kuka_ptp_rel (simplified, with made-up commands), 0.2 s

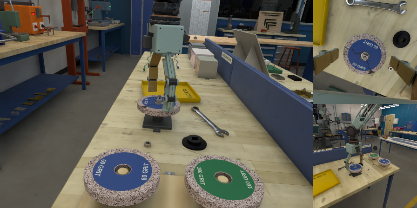R joints 51 44 95 0 41 -159, 548 -641 87, 0 0 -100, -95 -31 0, 168. Torso joints 146. Base. Camera -151 -644 358, 92 2 -38, 4 -100 6

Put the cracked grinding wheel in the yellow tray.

PTP_REL {A1 -0.02, A2 0.95, A3 0.12, A4 0.01, A5 -1.03, A6 0.01}
